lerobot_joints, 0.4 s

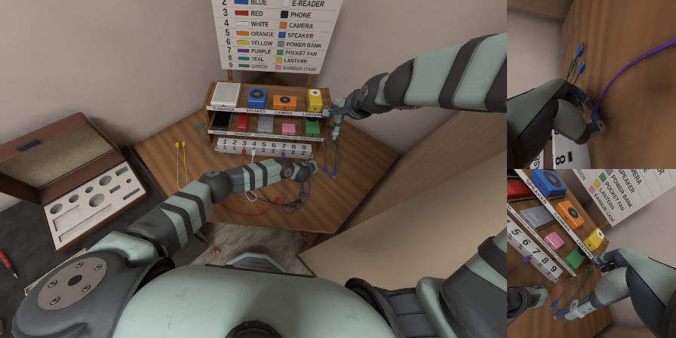R joints 159 3 5 114 6 -8 0, 529 -190 1094, 0 0 -100, 100 0 0, 81, tips 13 -10 103, 18 89 104, 3 90 105, -11 90 102. L joints 59 -11 94 55 24 41 -136, 544 -179 801, 42 20 -88, -45 89 -1, 1, tips 15 -28 90, 15 -47 92, 6 -37 56, -9 -34 50. Torso joints 759. Base. Head 5 58. Camera 123 5 1477, 52 5 -85, 10 -100 0
{"right_j1.pos": 159.5, "right_j2.pos": 2.8, "right_j3.pos": 5.5, "right_j4.pos": 114.3, "right_j5.pos": 6.2, "right_j6.pos": -8.2, "right_j7.pos": -0.3, "right_grip.pos": 100, "right_thumb_x.pos": 12.5, "right_thumb_y.pos": -10.3, "right_thumb_z.pos": 103.3, "right_index_x.pos": 17.8, "right_index_y.pos": 89.0, "right_index_z.pos": 104.3, "right_middle_x.pos": 3.3, "right_middle_y.pos": 89.6, "right_middle_z.pos": 105.3, "right_ring_x.pos": -10.6, "right_ring_y.pos": 89.9, "right_ring_z.pos": 102.2, "left_j1.pos": 59.3, "left_j2.pos": -10.6, "left_j3.pos": 94.5, "left_j4.pos": 55.2, "left_j5.pos": 24.0, "left_j6.pos": 41.2, "left_j7.pos": -135.6, "left_grip.pos": 1, "left_thumb_x.pos": 14.7, "left_thumb_y.pos": -28.3, "left_thumb_z.pos": 90.2, "left_index_x.pos": 15.5, "left_index_y.pos": -46.9, "left_index_z.pos": 91.7, "left_middle_x.pos": 5.5, "left_middle_y.pos": -36.6, "left_middle_z.pos": 56.1, "left_ring_x.pos": -8.6, "left_ring_y.pos": -34.1, "left_ring_z.pos": 50.4, "t1.pos": 758.8, "forward.pos": 0.0, "left.pos": 0.0, "turn_left.pos": 0.0, "pan.pos": 5.5, "tilt.pos": 58.4}

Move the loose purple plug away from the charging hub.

{"right_j1.pos": 159.5, "right_j2.pos": 2.8, "right_j3.pos": 5.5, "right_j4.pos": 114.4, "right_j5.pos": 6.3, "right_j6.pos": -8.1, "right_j7.pos": -0.3, "right_grip.pos": 100, "right_thumb_x.pos": 12.5, "right_thumb_y.pos": -10.3, "right_thumb_z.pos": 103.3, "right_index_x.pos": 17.8, "right_index_y.pos": 89.0, "right_index_z.pos": 104.3, "right_middle_x.pos": 3.3, "right_middle_y.pos": 89.6, "right_middle_z.pos": 105.3, "right_ring_x.pos": -10.6, "right_ring_y.pos": 89.9, "right_ring_z.pos": 102.2, "left_j1.pos": 62.1, "left_j2.pos": -8.4, "left_j3.pos": 99.2, "left_j4.pos": 63.2, "left_j5.pos": 32.4, "left_j6.pos": 45.1, "left_j7.pos": -132.4, "left_grip.pos": 0, "left_thumb_x.pos": 14.9, "left_thumb_y.pos": -30.4, "left_thumb_z.pos": 89.6, "left_index_x.pos": 16.4, "left_index_y.pos": -43.8, "left_index_z.pos": 89.8, "left_middle_x.pos": 5.5, "left_middle_y.pos": -36.6, "left_middle_z.pos": 56.6, "left_ring_x.pos": -8.6, "left_ring_y.pos": -34.1, "left_ring_z.pos": 50.3, "t1.pos": 759.0, "forward.pos": 0.1, "left.pos": 0.0, "turn_left.pos": 0.0, "pan.pos": 5.5, "tilt.pos": 58.4}
